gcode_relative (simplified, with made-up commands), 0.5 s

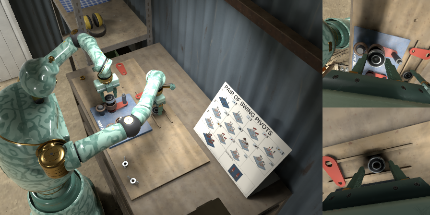R 624 -17 46, 0 0 -100, 5 -100 0, 69. L 415 84 133, 0 1 -100, 100 4 0, 51. Base. Camera 207 -960 1233, 28 59 -75, 90 -44 -1

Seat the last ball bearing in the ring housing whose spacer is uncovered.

T1 G91 G1 X-0.6 Y0.2 Z-7.8 A0.0 B0.0 C0.0 S25.0
T2 G91 G1 X0.0 Y0.6 Z-27.5 A0.0 B0.0 C0.0 S41.2
